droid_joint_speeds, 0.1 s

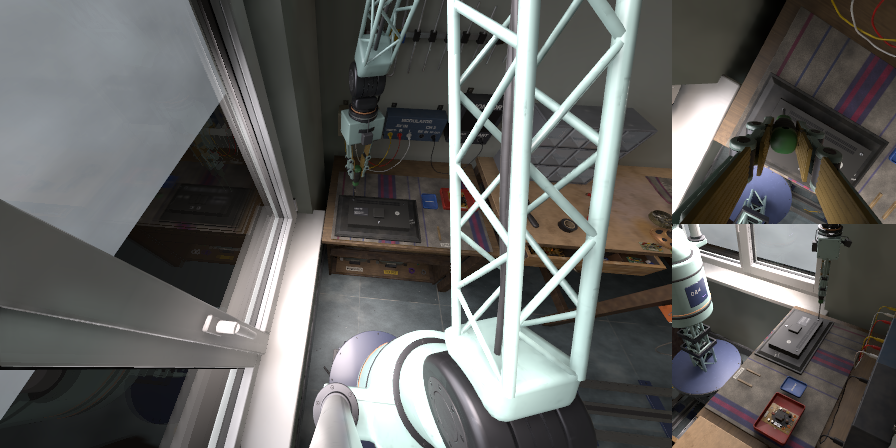R joints -16 39 112 0 30 -7, 714 196 245, 0 0 -100, 38 -92 0, 31. Torso joints 211. Camera 49 217 882, 54 5 -84, 9 -100 0

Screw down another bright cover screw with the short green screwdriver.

[0.01, 0.02, -0.05, 0.05, 0.10, 1.51, 1.00, 0.000]
